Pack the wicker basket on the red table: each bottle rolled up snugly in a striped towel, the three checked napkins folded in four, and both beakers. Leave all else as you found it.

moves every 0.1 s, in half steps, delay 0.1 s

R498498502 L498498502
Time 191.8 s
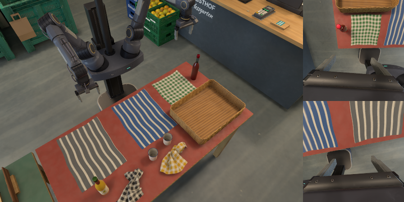C554 R399755445500600500415500448110e357658500 L551712542500600500415500448110e493654595

B501498500
B502492501
R498500500 B504485502
B506477503
L496498500 B508470504
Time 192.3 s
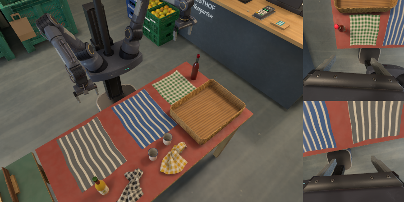C554 R395755441500600500415500447110e353658495 L547712539500600500415500447110e489654591

B509464505
B511456506
B513450507
B514447507
B516442508
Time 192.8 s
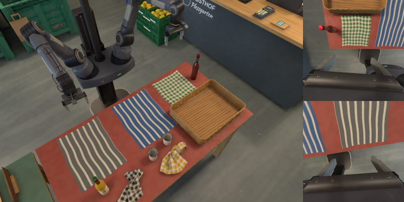C554 R382755424500600500416500446110e341658480 L532712525500600500416500446110e475654579

B517437508
B517436508
B517434509
B517433509
B518431509
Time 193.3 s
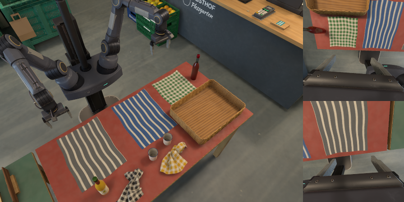C554 R361755394500600500418500442110e315658445 L507712500500600500418500443110e445654549

B518433509
B518434509
B517438509
B516441508
B515443508
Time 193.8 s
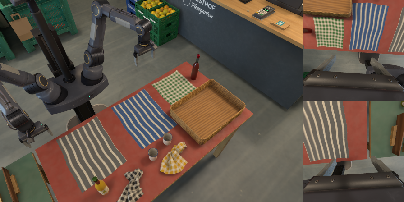C554 R341755365500600500420500440110e294658415 L484712476500600500420500440110e421654523

B513449507
B512454506
B510460505
B508468504
B507474503
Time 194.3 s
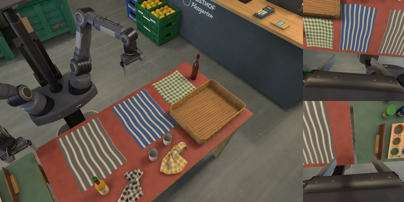C554 R329755346500600500421500438110e283658398 L469712461500600500421500438110e407654508

B505481503
B503488502
hold
hold
hold
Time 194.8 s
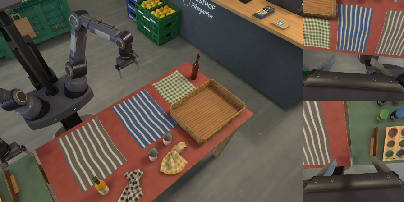C554 R326755341500600500422500438110e278658390 L465712456500600500422500438110e401654501

hold
hold
R508502499498500498500
R520504498494498495500
R537508496489498491500
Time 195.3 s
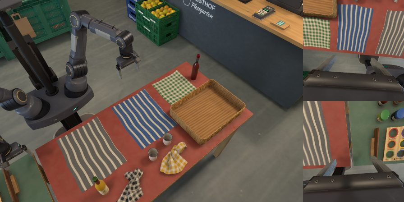C554 R327755341501600499422500437110e278658389 L465712456500600500422500438110e401654501

R551512492485498486500
R568516489484496482500
R578518485480496480500
R582518485478496479500
R584518487478496479500
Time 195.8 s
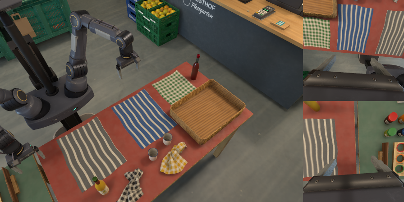C554 R347760337518597482424502435110e283660384 L465712456500600500422500438110e401654501

R586518486476494477500
R584516485476494477500
R582516487478496477500
R582516487478496479500
R566512489482496484500
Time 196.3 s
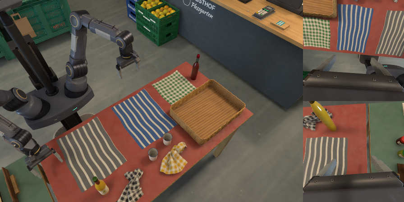C554 R371765333537586465428503431110e296662378 L465712456500600500422500438110e401654501

R549508491485498486500
R537504492487498488500e549500508
R537504494489498489500e540506500
R541508493489498489500e526518481
R547508493487498488500e509532457
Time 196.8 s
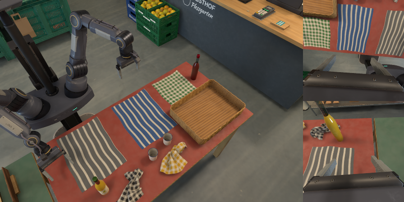C554 R382768331546578457430503429110e308663379 L465712456500600500422500438110e401654501

R551508492485498486500e502542444
R560508489484496484500
R574510488480496480500
R580512487478496477500
R584512487478494477500
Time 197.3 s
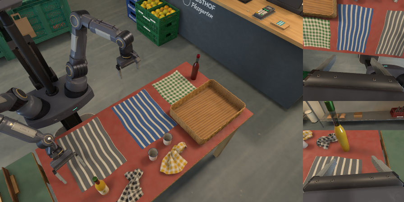C554 R402772328560561447433502426110e313680361 L465712456500600500422500438110e401654501

R576510490480496480500
R563510493482496482500
R545506495485496486500e530548481
R531504495489498491500
R516502498
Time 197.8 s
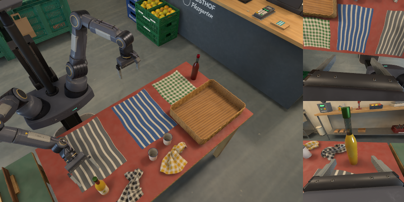C554 R418774326569543442435500424110e321694354 L465712456500600500422500438110e401654501

R504500500498500498500
hold
hold
R498498500
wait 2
R496496500
hold
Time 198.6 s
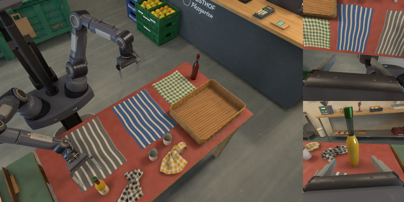C554 R419774326569542442435500424110e321695354 L465712456500600500422500438110e401654501

hold
hold
R502502498
R507504495
R513508489
R520512482
